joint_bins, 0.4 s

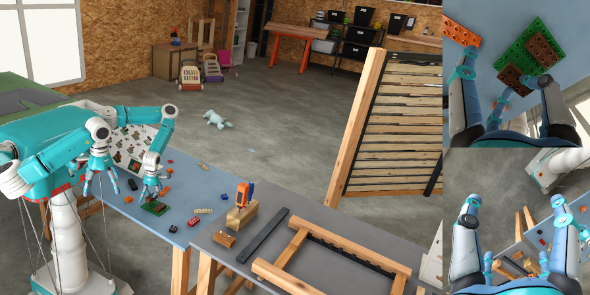R joints 96 45 -51 87 102 -115 -23, 459 -155 422, 0 0 -100, 0 100 0, 126, tips 0 -73 123, 72 0 123, 0 72 123, -72 0 123. L joints 71 72 -96 130 -110 64 74, 321 285 69, 0 0 -100, 100 -5 0, 18, tips 0 16 123, 76 0 121, 0 -16 123, -84 0 118. Torso joints 432. Base. Camera 1265 -874 1129, -39 80 -45, 87 49 10

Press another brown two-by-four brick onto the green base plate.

128 128 128 128 128 128 128 255 128 128 128 128 128 128 128 128 128 128 128 128 126 126 128 127 126 128 129 7 128 128 128 128 128 128 128 128 128 128 128 128 128 128 128 128
